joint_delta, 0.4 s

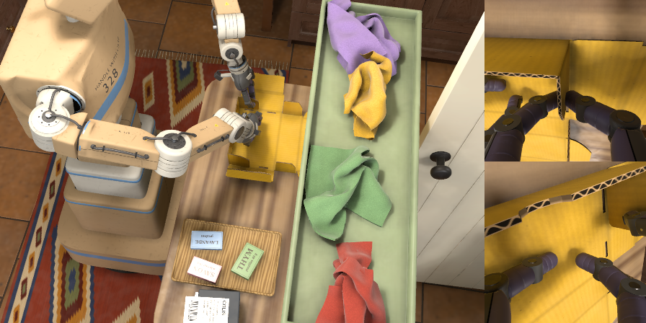R joints 83 5 -109 64 -35 7 80, 493 26 24, 17 53 -83, 25 79 56, 17, tips 0 -16 144, 0 18 146. L joints 91 15 -105 90 -63 -17 75, 471 111 47, 31 -12 -94, -2 99 -14, 0, tips 0 6 145, 0 -8 146. Torso joints 468. Base. Camera 581 -975 1646, -6 48 -88, 99 15 1

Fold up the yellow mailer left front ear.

R490497495493501501497529t500472505i500500500 L555491532453458558479515t500512500i500488500 B500500500
